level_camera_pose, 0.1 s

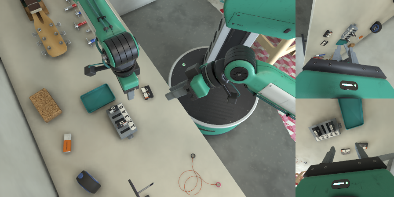R -56 699 338, 0 100 -1, -42 1 91, 66. L 86 636 290, -70 71 -5, -42 -47 -77, 26. Camera 796, 2 92 39, 100 -2 0
R486675335500600499458501591066 L522659322430571495458453423026

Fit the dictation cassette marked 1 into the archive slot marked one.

R487676348500600500463500593066 L523659322429569490453442433026
